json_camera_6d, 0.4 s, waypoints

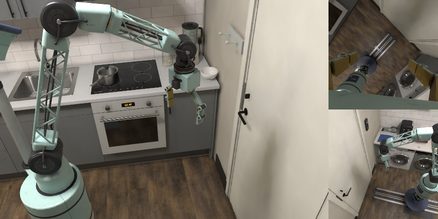R 95 22 1353, 4 80 60, 67 42 -61, 176. Base. Camera 2192, -4 -80 -60
{"arm": {"position": [0.095, 0.022, 1.353], "rotation": [0.742, -0.425, 0.519, 0.670, 0.419, -0.613], "gripper": 0.176}, "base": [0.000, 0.000, 0.000]}

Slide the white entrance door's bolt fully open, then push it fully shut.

{"arm": {"position": [0.114, 0.016, 1.384], "rotation": [0.751, -0.521, 0.406, 0.638, 0.413, -0.649], "gripper": 0.166}, "base": [0.000, 0.000, 0.000]}
